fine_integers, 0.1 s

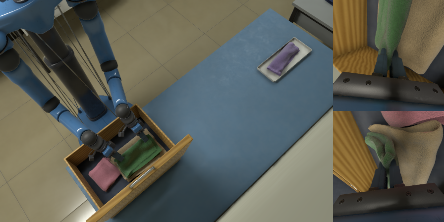R 589 -95 932, 56 27 -78, -82 2 -58, 12. L 594 75 933, 58 6 -81, -82 2 -58, 12. Base. Camera 1155 -110 2425, -37 23 -90, 65 76 -7
58947,-9465,93191,-18193,17040,-3103,1170,59384,7462,93253,-18412,18536,-5284,1218,0,0,0

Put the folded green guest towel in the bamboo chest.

57145,-9469,91697,-18531,17355,-2567,636,57573,7469,91756,-18742,18868,-4910,724,-2,8,-1
